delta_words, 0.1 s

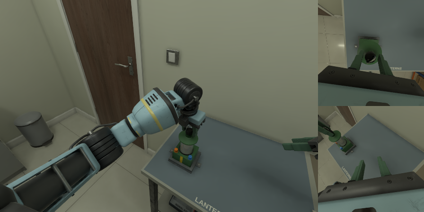R 418 364 303, -26 75 60, 92 0 40, 38. L 128 440 438, 17 98 13, 73 -3 -68, 42. Base. Camera 628, 0 58 81, 100 0 0

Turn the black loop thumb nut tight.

R right 0 L near 1 tipnear 7 ccw 5 tipleft 8
